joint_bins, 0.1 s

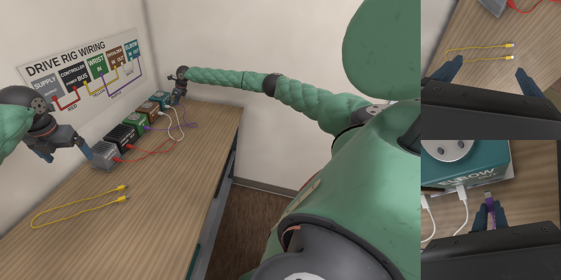R joints 76 39 -76 64 79 -69 -1, 1050 -353 869, 31 15 -94, 42 -91 -1, 15. L joints 86 58 -75 110 90 -91 9, 757 301 1053, 13 -12 -98, -68 -74 0, 110. Torso joints 630. Base. Camera 137 334 1485, 52 -57 -64, -74 -67 0

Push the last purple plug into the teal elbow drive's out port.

128 128 128 128 128 128 128 0 128 128 128 128 128 128 128 255 128 128 128 128
